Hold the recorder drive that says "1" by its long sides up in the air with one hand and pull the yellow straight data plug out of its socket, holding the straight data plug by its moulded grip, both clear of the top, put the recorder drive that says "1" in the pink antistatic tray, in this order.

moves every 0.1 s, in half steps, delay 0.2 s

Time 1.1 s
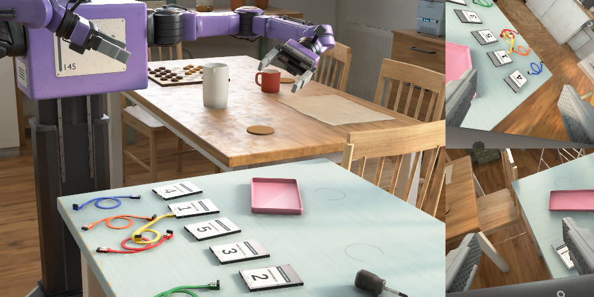C518 R444571633585547523525503403094e314543609 L536588654444533424420457541094e520568766

hold
R500502491499500502500 L493504492499502497500
R501506478499498506500 L485510478500506496500
R503514454496498511500 L473518455499514490500
R504520431493496517500 L460528432499520486500
R507528410492496523500 L450538413497526480500
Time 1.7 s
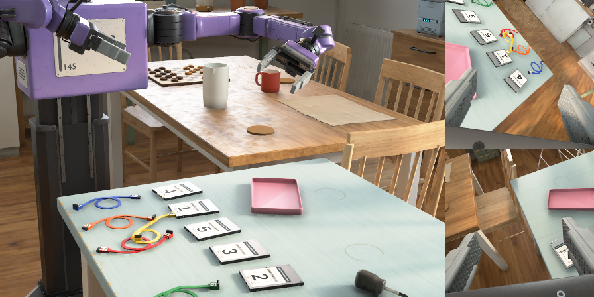C518 R444571631584549524525503403094e314543609 L534589653443534425420458543094e521568765

R508534395490496526500 L443544402498528478500
R508538388489494528500 L437548396497530477500
R507540385489494528500 L435550395497530477500
R507542385488494530500 L435552395496532475500
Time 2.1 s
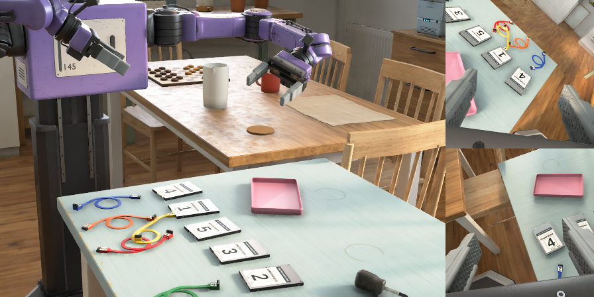C518 R445576616577560523527502404094e318544607 L526595639436540434423467555094e527568754

R508546383488496530460 L435554395496532475492
R508548383488496530460 L437556396496532475500e508512376
R509552386488496530460 L436560398498530476500e499516371
R508556388488496530470 L438562399498530476500e488518370
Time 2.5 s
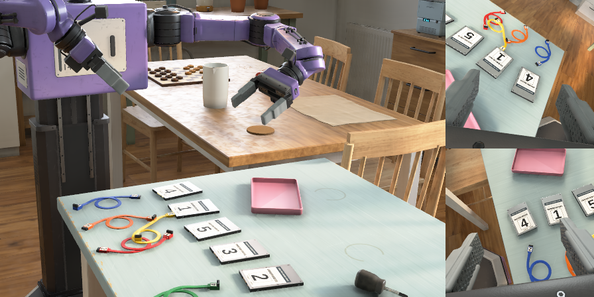C518 R447583597565573521530501405073e327542603 L516604621431547446431479569086e531569734

R509560390488494530500 L437564400498530476500e478518366
R509566397488494530500 L436570405496530475500
R509576402488494530500 L438578410496530475500
R510580416487496527500 L442582419496530475500
